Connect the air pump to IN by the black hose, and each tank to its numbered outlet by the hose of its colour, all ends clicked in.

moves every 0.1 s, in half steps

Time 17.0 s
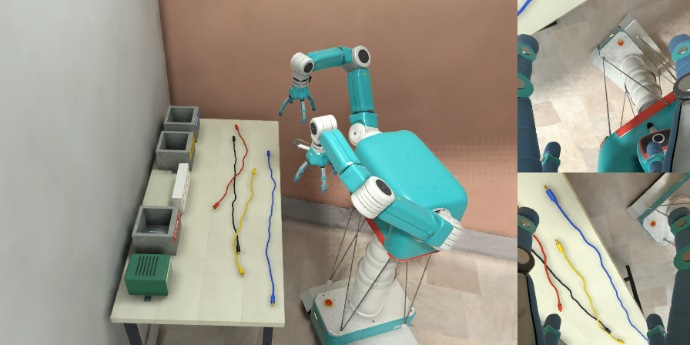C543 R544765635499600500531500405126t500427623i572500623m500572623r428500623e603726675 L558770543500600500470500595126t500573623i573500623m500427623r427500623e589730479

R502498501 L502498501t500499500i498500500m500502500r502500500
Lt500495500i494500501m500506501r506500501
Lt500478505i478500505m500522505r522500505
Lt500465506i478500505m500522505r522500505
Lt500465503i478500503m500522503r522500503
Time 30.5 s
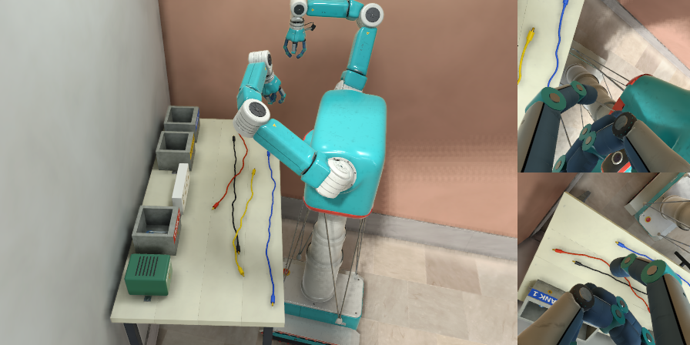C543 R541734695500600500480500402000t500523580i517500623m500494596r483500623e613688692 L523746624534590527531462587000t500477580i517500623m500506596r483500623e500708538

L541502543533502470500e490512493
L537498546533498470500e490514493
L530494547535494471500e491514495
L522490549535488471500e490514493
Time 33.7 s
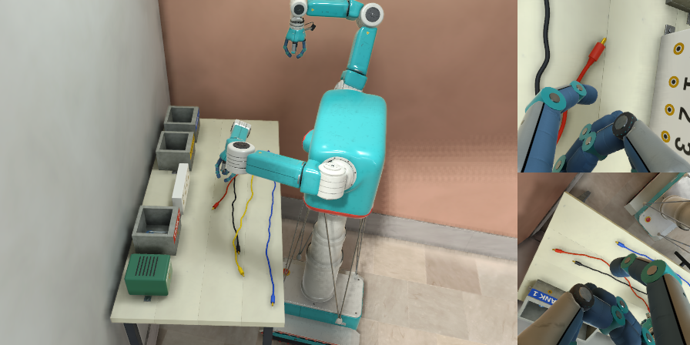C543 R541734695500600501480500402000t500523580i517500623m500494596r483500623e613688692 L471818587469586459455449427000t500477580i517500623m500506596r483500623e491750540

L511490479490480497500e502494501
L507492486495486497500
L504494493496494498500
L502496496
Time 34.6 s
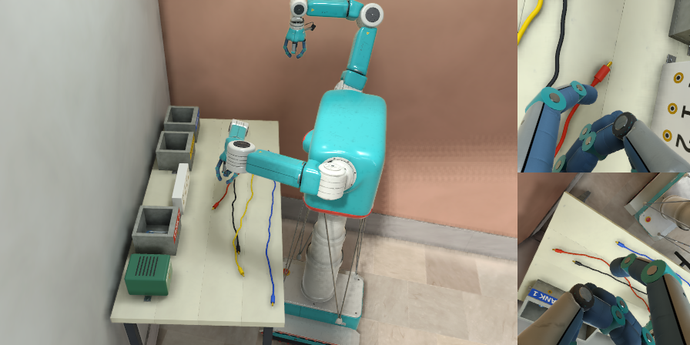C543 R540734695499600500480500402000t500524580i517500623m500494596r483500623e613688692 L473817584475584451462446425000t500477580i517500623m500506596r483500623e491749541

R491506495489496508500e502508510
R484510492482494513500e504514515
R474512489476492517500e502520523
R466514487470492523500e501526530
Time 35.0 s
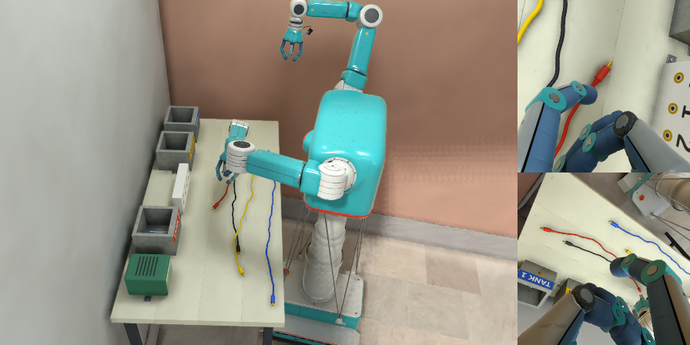C543 R535737693489598485486483402000t500523580i517500623m500495596r483500623e613691695 L473817584475584452462446425000t500477580i517500623m500506596r483500623e491749541

R458514485465492529500e503530533
R451512482460492536500e501538538
R440508481455494540500e498546544
R432504484453496544500e493552546
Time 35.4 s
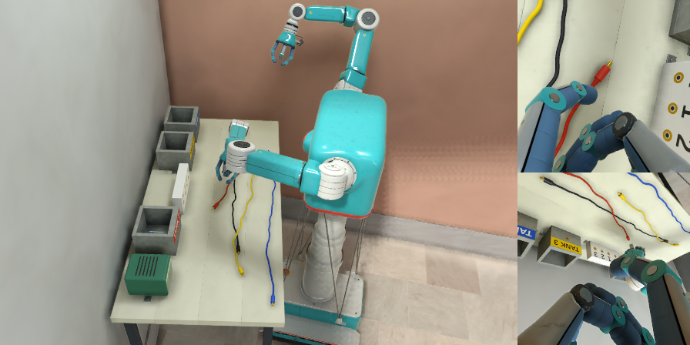C543 R523740688465582454500451413000t500523580i517500623m500494596r483500623e613700704 L473817584475584452462446425000t500477580i517500623m500506596r483500623e491749541

R425500489451502547500e490556546
R420498495450508546500e483562547
R413498503450516546500
R408504514451524543500
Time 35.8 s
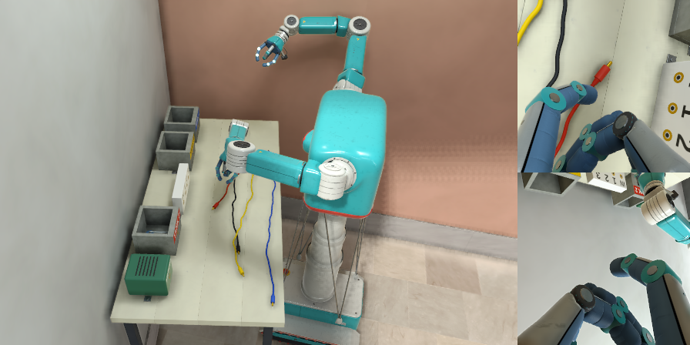C543 R503739688438543434516425436000t500523580i517500623m500495596r483500623e609713714 L473817584475584452462446425000t500477580i517500623m500506596r483500623e491749541

R403518523455532536500
R399538527458538526500e452576536
R399560527463542515500e444576530 Lm500508487
R400588521470544503500e433574522
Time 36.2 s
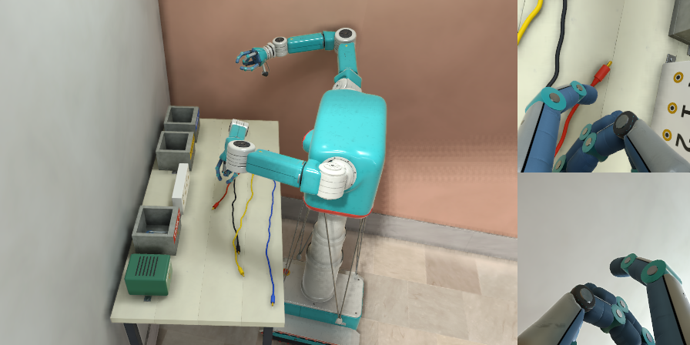C543 R480749694416512447515411457000t500523580i517500623m500495596r483500623e599730722 L473816584475584452462446425000t500477580i517500623m500506596r483500623e491749541

R408620509476544486500e430572514
R420646489483538471500e421570505
R438666468496532460500
R457670451513522453500e416556489
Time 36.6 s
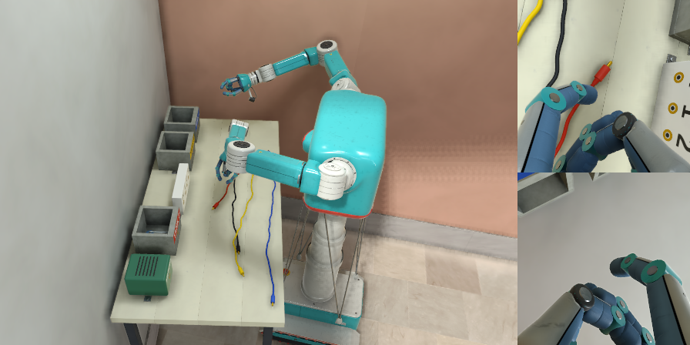C543 R463784690409529469482408464000t500524580i517500623m500494596r483500623e582745723 L473817584475584452462446425000t500477580i517500623m500506596r483500623e491749541

R480654447531510453500e419534484
R498632452549498453500e423518479
R510604467565486456500e429502477
R520576483572476460500e436488476
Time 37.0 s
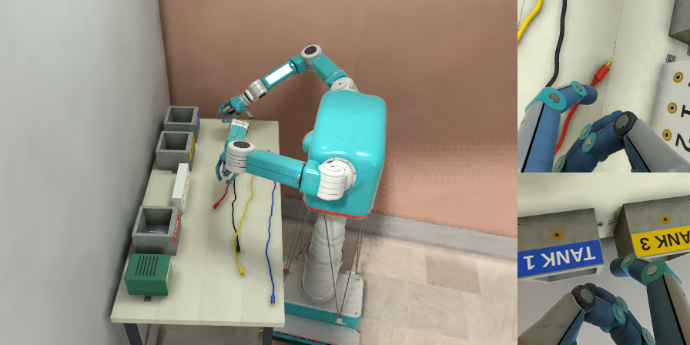C543 R463812682427567486459440431000t500523580i517500623m500495596r483500623e565750719 L473817584475584452462446425000t500477580i517500623m500506596r483500623e491749540

R525556495571470462500e443486476
R529538504569466461500
R534528513567466460500
R534518517563466460500
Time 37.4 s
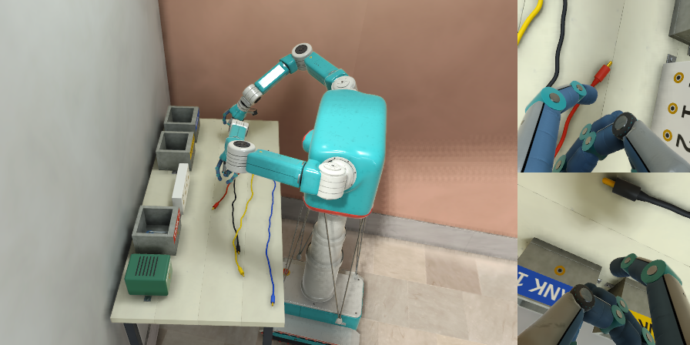C543 R470821684450586511470495405000t500524580i517500623m500494596r483500623e554746714 L473817584475584451462446425000t500477580i517500623m500506596r483500623e491749541

R533506519556466461500
R535498520551468461500e463472475 Le500500500
R534490522546470463500e466470474
R531484523540474464500
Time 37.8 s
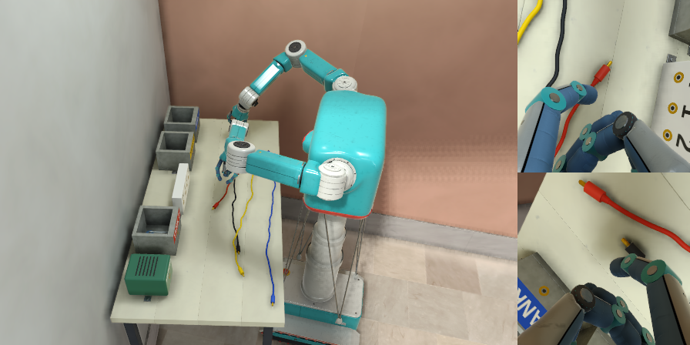C543 R478821689471589535498536407000t500523580i517500623m500495596r483500623e546740708 L473817584475584452462446425000t500477580i517500623m500506596r483500623e491749541

R526482520534478468500
R522480518527482473500
R520482514522486478500
R515484510518490482500
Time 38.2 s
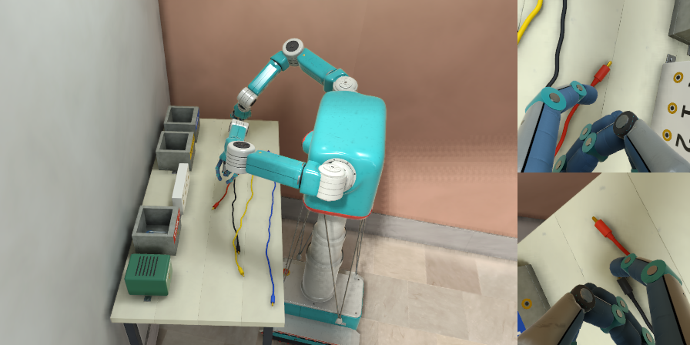C543 R483818693483585549518552417000t500523580i517500623m500494596r483500623e542737705 L473816584475584452462446425000t500477580i517500623m500506596r483500623e491749540

R510486507511494488500e489486490
R507492504505496494500
hold
hold
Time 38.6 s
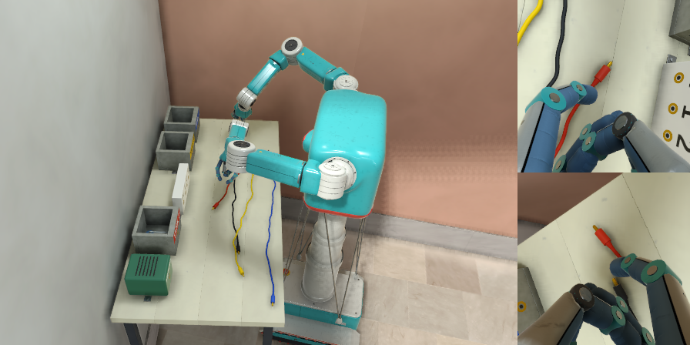C543 R484817694485584552523554419000t500524580i517500623m500494596r483500623e541735704 L473817584476584451462446425000t500477580i517500623m500506596r483500623e491749541

hold
hold
R502512501 L503512499
R502528501 L503530499
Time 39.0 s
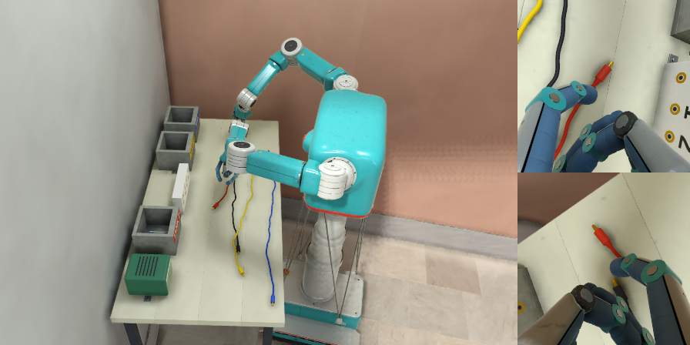C543 R484819694485584552523554419000t500523580i517500623m500495596r483500623e541735704 L473819584475584451462446425000t500477580i517500623m500506596r483500623e492750541

R502540501 L500540500499498502500
R501540498 L500542500
R503536499 L502536501
R503526499 L503528499
